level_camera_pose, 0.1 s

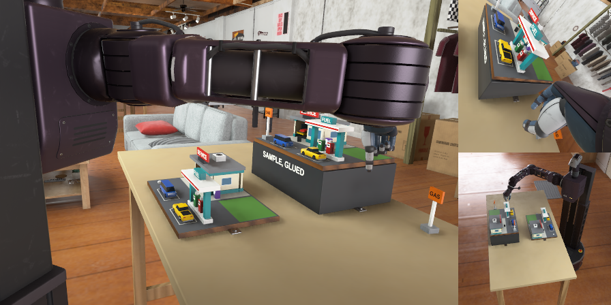R 310 188 680, 6 100 -2, 43 -1 90, 13, tips 13 22 104, 13 58 105, 6 36 62, -9 33 56, -18 33 50. Base. Camera 1187, 1 25 97, 100 -3 0
R577547420506600498543499590013t500500500i500500500m500500500r500500500l500500500 B500500500

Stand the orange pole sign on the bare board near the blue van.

R586547419504600497565499576012m500501500l500500499
